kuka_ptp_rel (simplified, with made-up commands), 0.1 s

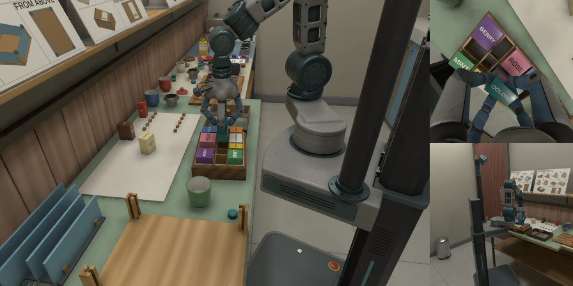R joints 55 -95 -1 133 1 48 101, 364 30 141, 1 -2 -100, 47 -88 2, 54, tips 0 -35 158, 25 0 155, 0 38 158, -25 0 155. Torso joints 592. Base. Camera -85 760 600, 47 -70 -54, -84 -54 -2

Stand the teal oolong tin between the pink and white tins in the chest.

PTP_REL {A1 -0.12, A2 0.13, A3 0.86, A4 0.49, A5 -0.04, A6 -1.35, A7 0.04}
GRIP(39.1)
